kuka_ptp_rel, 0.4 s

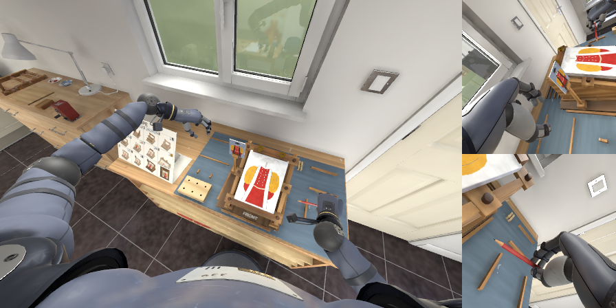R joints -25 37 -18 129 -32 -70 53, 375 -334 942, 20 -40 -89, 93 -21 30, 3, tips 15 38 124, 24 56 125, 5 56 125, -10 43 56, -22 42 51. L joints 55 48 -54 83 106 -59 -54, 589 186 1087, 9 -25 -96, -32 91 -26, 40, tips 15 -19 125, 24 -74 126, 6 -75 125, -10 -40 66, -21 -39 59. Torso joints 854. Base. Head 6 52. Camera 125 8 1559, 61 6 -79, 11 -99 0

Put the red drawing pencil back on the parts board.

R: PTP_REL {A1 -10.10, A2 3.83, A3 8.17, A4 -11.89, A5 -1.38, A6 20.15, A7 16.32}
R: GRIP(0.0)
L: PTP_REL {A1 -0.09, A2 -0.03, A3 -0.01, A4 -0.07, A5 0.00, A6 0.06, A7 -0.12}
L: GRIP(40.0)
SET_torso({t1 1.0})
